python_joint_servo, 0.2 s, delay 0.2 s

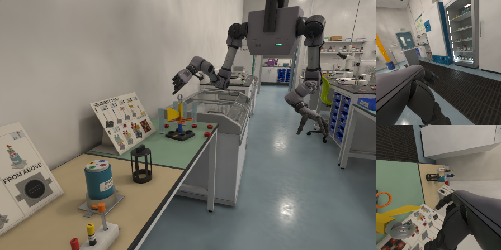R joints -1 14 120 -6 -68 -38, 493 -404 1104, 30 -65 -70, 89 46 -5, 52, tips 15 1 124, 25 92 126, 5 44 74, -11 40 66, -27 38 59. L joints -29 4 122 134 67 -82, 325 316 931, 44 12 -89, -16 -96 -21, 96, tips 15 12 123, 26 -105 124, 5 -106 125, -16 -106 122, -40 -102 103. Torso joints 629. Base. Camera 1521 395 1284, -79 -54 -29, -57 82 0
right.servo_j([-0.017, 0.246, 2.089, -0.104, -1.183, -0.661])
right.gripper.move(0.052)
right.move_thumb(0.015, 0.001, 0.124)
right.move_index(0.025, 0.092, 0.126)
right.move_middle(0.005, 0.044, 0.074)
right.move_ring(-0.011, 0.040, 0.066)
right.move_little(-0.027, 0.038, 0.059)
left.servo_j([-0.512, 0.064, 2.137, 2.344, 1.164, -1.439])
left.gripper.move(0.096)
left.move_thumb(0.015, 0.012, 0.123)
left.move_index(0.026, -0.105, 0.124)
left.move_middle(0.005, -0.106, 0.125)
left.move_ring(-0.016, -0.106, 0.122)
left.move_little(-0.040, -0.102, 0.103)
torso.move(0.629)
base.move(0.000, 0.000, 0.000)

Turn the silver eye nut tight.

right.servo_j([-0.022, 0.598, 2.122, 0.470, -1.245, -0.602])
right.move_thumb(0.015, 0.002, 0.124)
right.move_index(0.024, 0.092, 0.126)
right.move_ring(-0.011, 0.040, 0.065)
left.servo_j([-0.512, 0.062, 2.137, 2.342, 1.164, -1.439])
